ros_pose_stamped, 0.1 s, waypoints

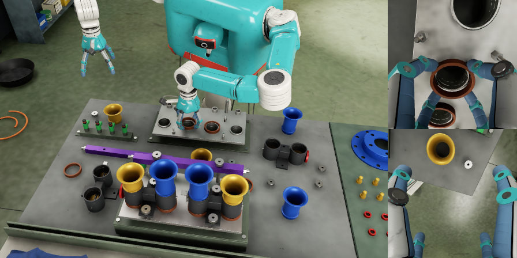R 450 -248 220, 1 0 -100, 2 -100 0, 126, tips 0 -73 123, 72 0 123, 0 72 123, -72 0 123. L 371 108 69, -1 0 -100, -3 -100 0, 53, tips 0 34 123, 34 0 123, 0 -32 123, -33 0 123. Base. Camera 1107 670 916, -58 -43 -69, -59 80 0
right_pose: {position: {x: 0.4503, y: -0.2478, z: 0.2198}, orientation: {x: 1.000, y: 0.009, z: 0.004, w: 0.001}}
right_gripper: {position: 0.1261}
right_thumb: {thumb_x: 0.0000, thumb_y: -0.0726, thumb_z: 0.1232}
right_index: {index_x: 0.0724, index_y: 0.0000, index_z: 0.1233}
right_middle: {middle_x: 0.0000, middle_y: 0.0724, middle_z: 0.1233}
right_ring: {ring_x: -0.0724, ring_y: 0.0000, ring_z: 0.1233}
left_pose: {position: {x: 0.3714, y: 0.1083, z: 0.0695}, orientation: {x: 1.000, y: -0.017, z: -0.006, w: 0.002}}
left_gripper: {position: 0.0532}
left_thumb: {thumb_x: 0.0000, thumb_y: 0.0341, thumb_z: 0.1226}
left_index: {index_x: 0.0337, index_y: 0.0000, index_z: 0.1226}
left_middle: {middle_x: 0.0000, middle_y: -0.0324, middle_z: 0.1228}
left_ring: {ring_x: -0.0328, ring_y: 0.0000, ring_z: 0.1227}
base: {forward: 0.0000, left: 0.0000, turn_left: 0.000}

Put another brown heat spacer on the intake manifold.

right_pose: {position: {x: 0.4505, y: -0.2473, z: 0.2199}, orientation: {x: 1.000, y: 0.007, z: 0.005, w: 0.001}}
right_thumb: {thumb_x: 0.0000, thumb_y: -0.0725, thumb_z: 0.1232}
right_index: {index_x: 0.0723, index_y: 0.0000, index_z: 0.1233}
right_middle: {middle_x: 0.0000, middle_y: 0.0723, middle_z: 0.1233}
right_ring: {ring_x: -0.0723, ring_y: 0.0000, ring_z: 0.1233}
left_pose: {position: {x: 0.3713, y: 0.1082, z: 0.0641}, orientation: {x: 1.000, y: -0.016, z: -0.005, w: -0.004}}
left_gripper: {position: 0.0375}
left_thumb: {thumb_x: 0.0000, thumb_y: 0.0191, thumb_z: 0.1176}
left_index: {index_x: 0.0117, index_y: 0.0020, index_z: 0.1146}
left_middle: {middle_x: 0.0010, middle_y: -0.0114, middle_z: 0.1148}
left_ring: {ring_x: -0.0119, ring_y: 0.0020, ring_z: 0.1147}
base: {forward: -0.0009, left: 0.0000, turn_left: 0.001}
